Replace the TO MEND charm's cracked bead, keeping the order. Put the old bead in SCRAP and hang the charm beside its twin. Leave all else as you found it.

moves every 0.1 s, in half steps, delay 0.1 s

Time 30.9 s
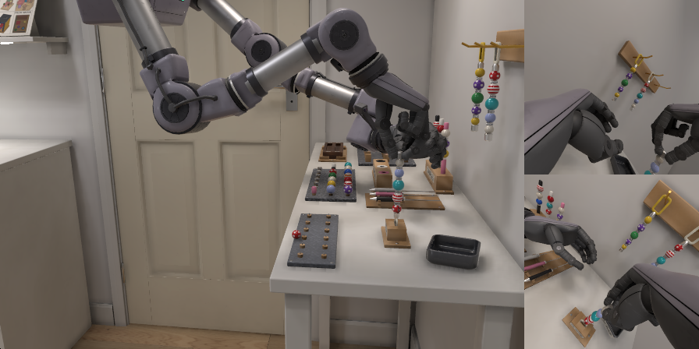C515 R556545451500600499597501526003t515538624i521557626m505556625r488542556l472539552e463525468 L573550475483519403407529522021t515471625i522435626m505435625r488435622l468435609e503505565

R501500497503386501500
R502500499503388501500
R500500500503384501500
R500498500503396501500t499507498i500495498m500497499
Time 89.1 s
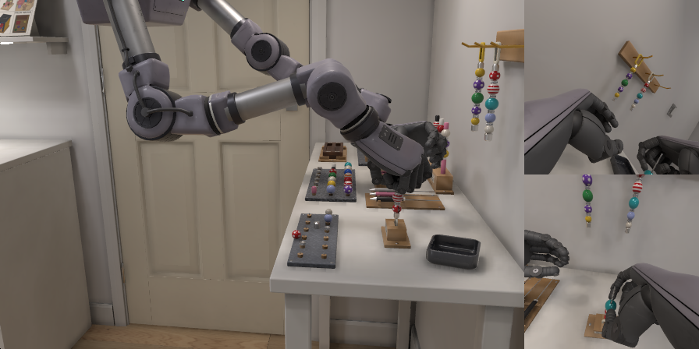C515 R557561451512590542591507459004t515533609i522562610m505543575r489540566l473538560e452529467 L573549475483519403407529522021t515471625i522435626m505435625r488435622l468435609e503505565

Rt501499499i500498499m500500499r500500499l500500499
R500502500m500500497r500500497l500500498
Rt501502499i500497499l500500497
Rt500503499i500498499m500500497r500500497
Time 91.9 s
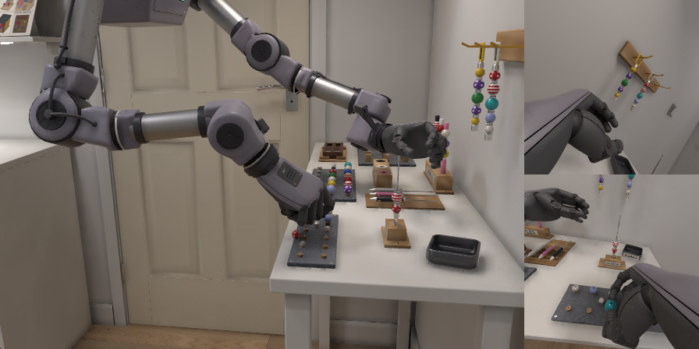C515 R517578457512590543591507459005t515532608i522561609m505543568r488541561l473539555e409530466 L573549475483519403407529522021t515471625i522435626m505435625r488435622l468435609e503505565

hold
hold
R500504500
R499510498
R500512500
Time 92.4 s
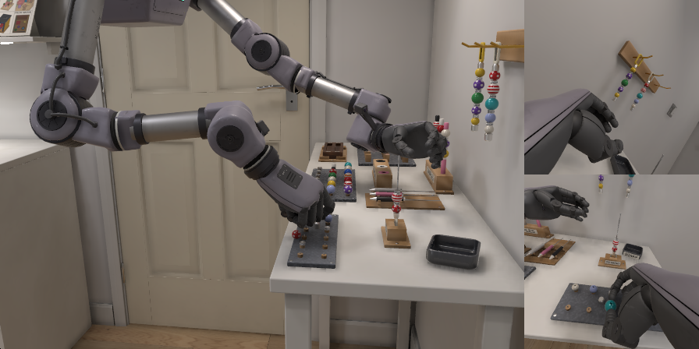C515 R517578457512590542591507459005t515532608i522561609m505543568r488541561l473539555e409530467 L573550475483519403407529522021t515471625i522435626m505435625r488435622l468435609e503505565

R500510500
R500508500
Rt501502499
R500502500t500501500i500499500
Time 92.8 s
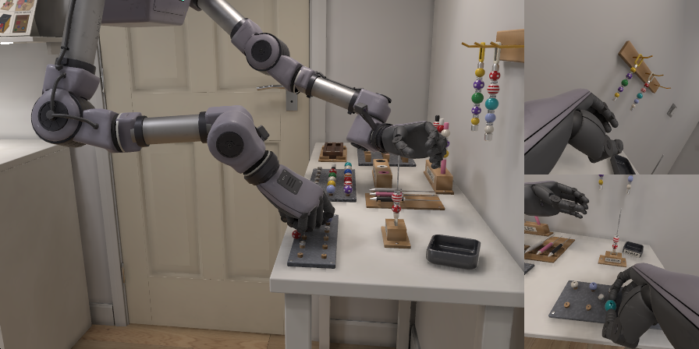C515 R517580457512590542591507459005t515532608i522561609m505543568r488541561l473539555e410530467 L573550475483519403407529522021t515471625i522435626m505435625r488435622l468435609e503505565

Rt500499500i500501500
hold
Rt500499500i500501500
Rt500498500i500501500
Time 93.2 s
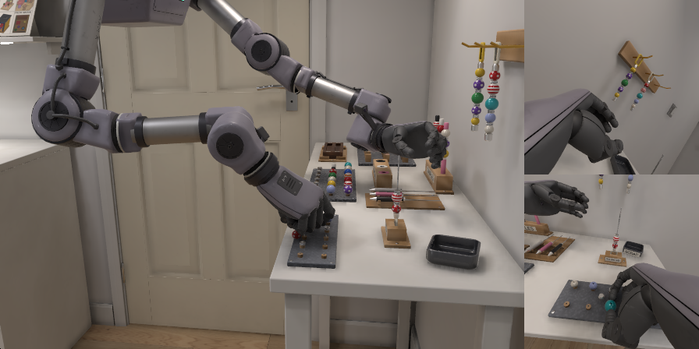C515 R517580457512590542591507459006t515531608i522562610m505543568r488541561l473539555e410530467 L573549475483519403407529522021t515471625i522435626m505435625r488435622l468435609e503505565

Rt500497500i500503500
Rm500500501r500500501l500500501
Rm500500503r500499503l500499502
Rm500500504r500499504l500499503
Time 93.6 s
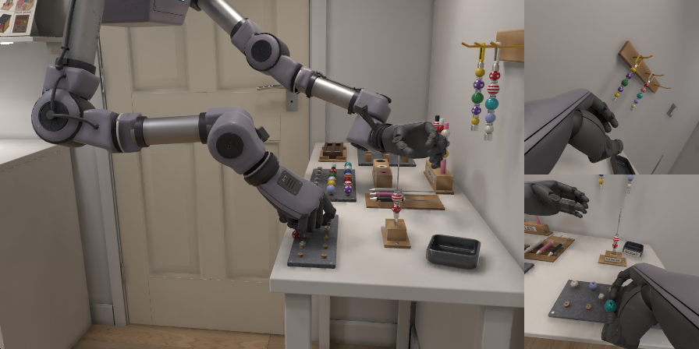C515 R517580457512590542591507459010t515529608i522565610m505543569r489541561l473538555e410530467 L573549475483519403407529522021t515471625i522435626m505435625r488435622l468435609e503505565

Rm500500504l500499503
Rr500500502
hold
Rm500500501r500500501l500500501
hold
R500498500
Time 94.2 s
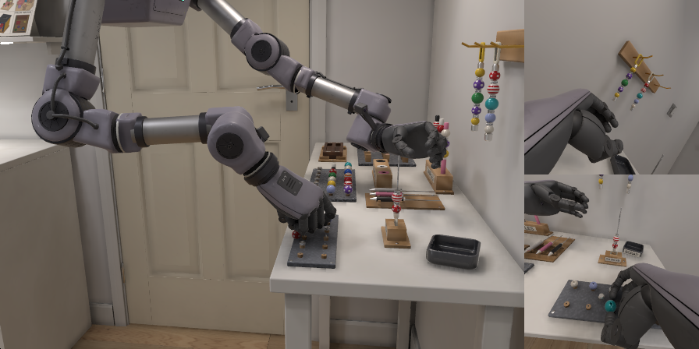C515 R517580457512590542591507459011t515528608i523565610m505543574r489540566l473537559e410530467 L573550475483519403407529522021t515471625i522435626m505435625r488435622l468435609e503505565

R500482500
R505464497
R525454487
R548454475t501501500i500498500
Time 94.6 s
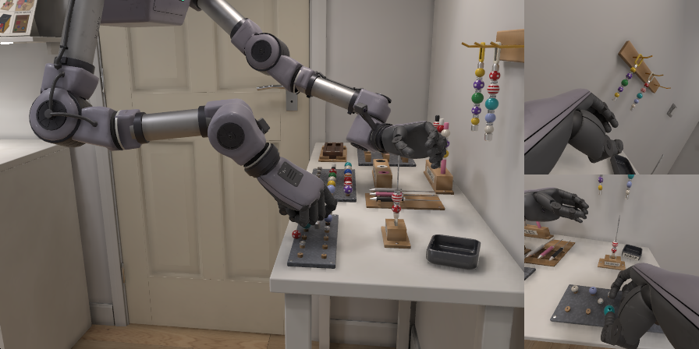C515 R519574456512590542591507459011t515528608i523565610m505543574r489540566l473537559e411530465 L573550475483519403407529522021t515471625i522435626m505435625r488435622l468435609e503505565

R571456463t501505500i500495500
R582462458t501502499i500498499m500500499r500500499l500500499
R584466457t500499500i500499500m500501500r500500501l500501500
R583468460498500501500t500502500i500499500r500500501l500500501
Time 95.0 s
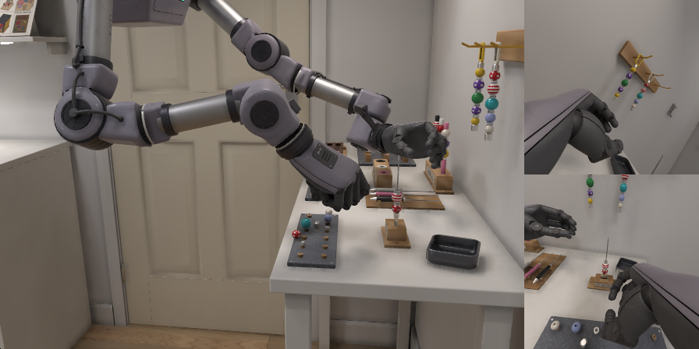C515 R535566448512590543591507459007t516530608i522562609m505543574r489540566l473538559e428529458 L573550475483519403407529522021t515471625i522435626m505435625r488435622l468435609e503506565

R581478470t499500500i500498500m500500499r500500499l500500499
R576490481t500500501i500499500m500499500r500500499l500499500
R567498495t500499500
R554502508t500502499i500498499m500500499r500500499l500500499
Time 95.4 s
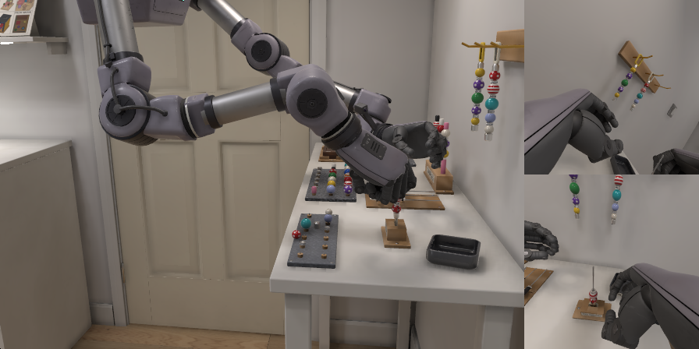C515 R551563443512590542591507459006t516531608i522561609m505543574r489540565l473537559e446528459 L573549475483519403407529522021t515471625i522435626m505435625r488435622l468435609e503506565

R537504524t500501500i500499500m500500501r500500501l500501500
R519504533t500502500i500499500m500501500r500500501
R507504530t500501501i500501501m500500501l500500501
R503502523
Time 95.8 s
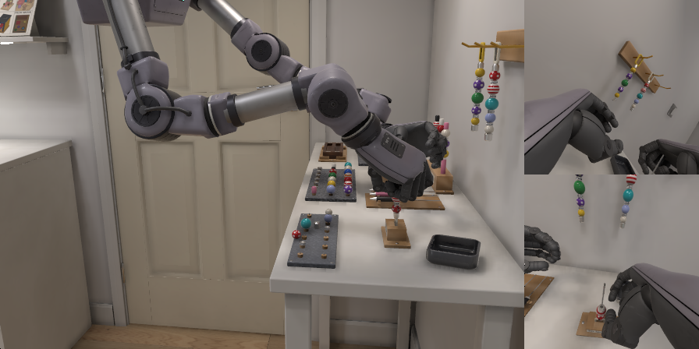C515 R557564449512590542591507459004t516532608i522560609m505544574r489540566l473538559e452529465 L573550475483519403407529522021t515471625i522435626m505435625r488435622l468435609e503505565

R502500513
R500500504
hold
Rt500502500i500498500
Rt500505500i500495500
